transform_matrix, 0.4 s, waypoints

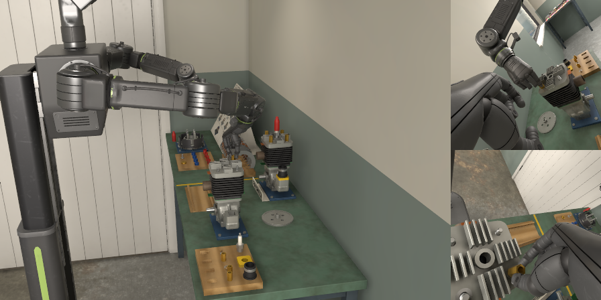R 513 37 236, 8 -13 -99, -54 83 -15, 3, tips 12 26 104, 13 48 105, 5 37 60, -8 34 53, -18 33 48. L 447 229 313, 12 -29 -95, -35 88 -31, 18, tips 14 -18 90, 14 -60 91, 5 -36 62, -8 -34 55, -18 -32 50. Base. Camera 230 -1392 776, 17 93 -34, 98 -18 -2
right matrix: -0.841 -0.536 0.077 0.513 -0.541 0.830 -0.134 0.037 0.008 -0.154 -0.988 0.236; gripper: 0.003; thumb: 0.012 0.026 0.104; index: 0.013 0.048 0.105; middle: 0.005 0.037 0.060; ring: -0.008 0.034 0.053; little: -0.018 0.033 0.048
left matrix: -0.929 -0.352 0.118 0.447 -0.371 0.883 -0.287 0.229 -0.003 -0.310 -0.951 0.313; gripper: 0.018; thumb: 0.014 -0.018 0.090; index: 0.014 -0.060 0.091; middle: 0.005 -0.036 0.062; ring: -0.008 -0.034 0.055; little: -0.018 -0.032 0.050
base: 0.000 0.000 0.000

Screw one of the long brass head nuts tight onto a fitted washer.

right matrix: -0.919 0.390 -0.059 0.514 0.395 0.910 -0.129 0.036 0.003 -0.142 -0.990 0.236; gripper: 0.000; thumb: 0.015 0.042 0.099; index: 0.016 0.032 0.099; middle: 0.005 0.037 0.056; ring: -0.008 0.034 0.050; little: -0.017 0.033 0.045
left matrix: -0.929 -0.352 0.118 0.447 -0.371 0.884 -0.286 0.228 -0.003 -0.309 -0.951 0.313; middle: 0.005 -0.037 0.062; little: -0.017 -0.033 0.050
